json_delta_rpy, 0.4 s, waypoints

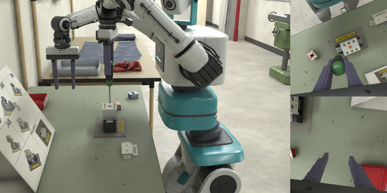R 513 -212 130, 0 0 -100, 100 -3 0, 58. L 327 -115 216, 0 0 -100, 26 96 0, 29. Base. Camera 332 1204 538, -11 -94 -31, -99 11 1

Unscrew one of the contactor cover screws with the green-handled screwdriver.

{"right": {"position": {"x": -0.2, "y": 0.5, "z": 0.9}, "rotation": {"roll": 0.8, "pitch": 0.1, "yaw": 0.0}}, "left": {"position": {"x": -0.3, "y": 0.3, "z": -3.7}, "rotation": {"roll": -0.3, "pitch": -0.1, "yaw": 49.2}, "grip": 0.14}, "base": {"forward": 0.1, "left": 0.0, "turn_left": 0.0}}
